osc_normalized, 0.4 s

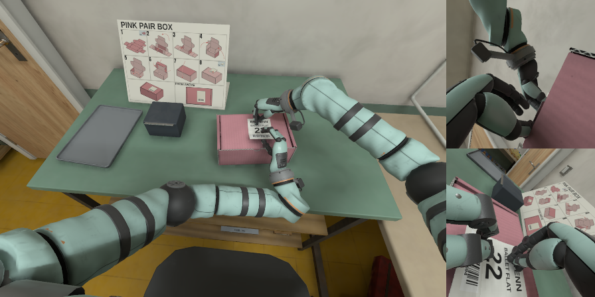R 557 -62 950, 8 16 -98, 44 88 18, 0, tips 12 44 103, 21 41 104, 3 39 103. L 482 -78 969, 84 47 -26, -33 8 -94, 21, tips 14 -19 105, 18 -52 105, 3 -53 105. Base. Head 6 50. Camera 109 6 1408, 58 6 -81, 10 -100 -1

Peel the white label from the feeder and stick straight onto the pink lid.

[-0.004, -0.001, 0.002, 0.000, 0.000, 0.000, 1.00, 0.015, -0.004, 0.000, 0.000, 0.000, 0.000, 0.000, 0.000, 0.000, -0.190, 0.093, 0.061, 0.000, 0.000, 0.000, 0.63, -0.010, -0.024, -0.001, 0.000, 0.000, 0.000, 0.000, 0.000, 0.000, 0.000, 0.000, 0.000, 0.000, 0.000]
